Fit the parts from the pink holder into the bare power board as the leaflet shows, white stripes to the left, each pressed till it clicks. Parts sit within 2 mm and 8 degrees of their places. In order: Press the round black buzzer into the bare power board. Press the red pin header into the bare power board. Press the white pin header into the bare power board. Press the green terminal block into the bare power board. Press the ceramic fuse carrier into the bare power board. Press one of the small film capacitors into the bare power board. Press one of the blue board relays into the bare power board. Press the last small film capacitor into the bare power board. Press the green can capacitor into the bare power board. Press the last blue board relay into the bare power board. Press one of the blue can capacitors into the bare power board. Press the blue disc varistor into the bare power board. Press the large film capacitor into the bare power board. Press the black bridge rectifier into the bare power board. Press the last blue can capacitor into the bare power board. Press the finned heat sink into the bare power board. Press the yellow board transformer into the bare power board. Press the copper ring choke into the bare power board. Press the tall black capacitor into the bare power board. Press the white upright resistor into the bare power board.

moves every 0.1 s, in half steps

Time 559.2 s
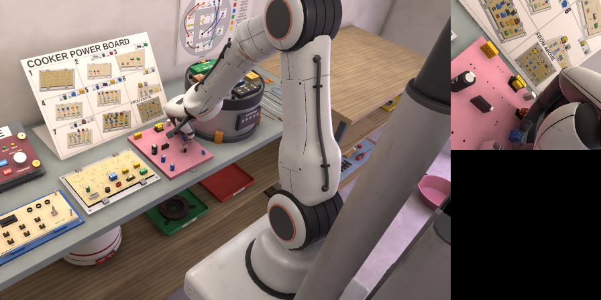C540 R492688492524593528434494575007t521546676i522587678m509562606r486557594l470555585e537548397

hold
Rt500505500i500496500
hold
Rt500505500i500496500
Rt501500500i500499500
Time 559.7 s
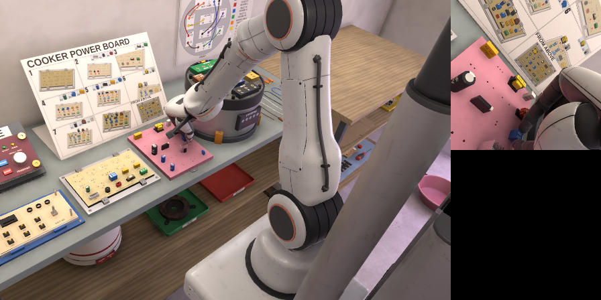C540 R492688492524593528434494575002t521550677i522584678m509562606r486557594l470555585e537548397

Rt501506498i501494498m500499498r500500498l500501499
Rt501512496i502488496m500499495r500500496l501500496
Rt501516495i502485495r500500496l501501496
Rm500500495r500500496l501501496
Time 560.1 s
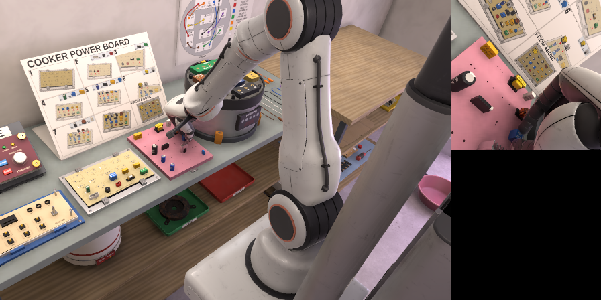C540 R492688492524593528434494575000t521551676i523582678m509562601r486557590l470556581e537548397

Rm500500495r500500496l501501496
Rr500500496
Rm500500496r500501496l500501497
Rm500500496r500501496l500501497
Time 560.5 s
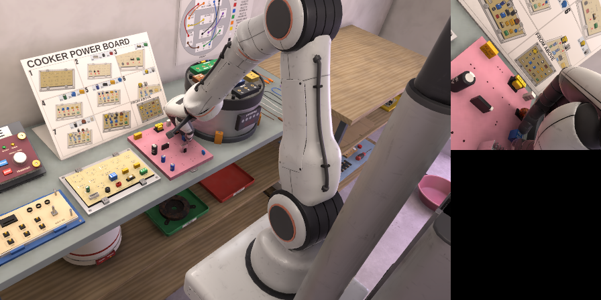C540 R492688492524593528434494575000t521551676i523582678m509562596r486558585l470557576e537548397

hold
R503494499m500500496r499501496l500501497
R502484501
R502466501m500501497r499502498
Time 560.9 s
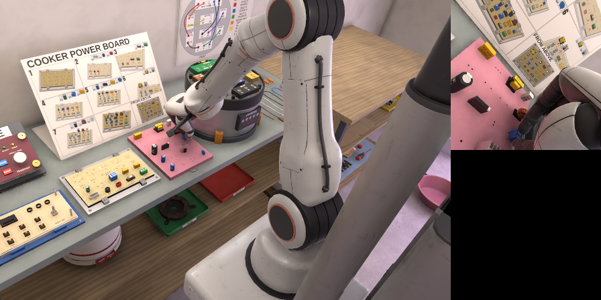C540 R492686492524593528434494575000t521551676i523582678m509562591r486559581l469559573e538548396

R502450501m500501497r500502498l500501499
R499448497500504500500
R495462492500512500500
R485480484501526498500
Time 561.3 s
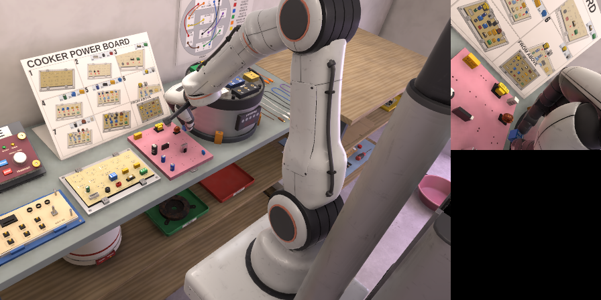C540 R492677491525593527439493579000t521551676i523582678m509563589r486560579l469560572e541545389

R476494474501540498500
R466498466499552497500
R462500460499560497500
R459500457501564498500
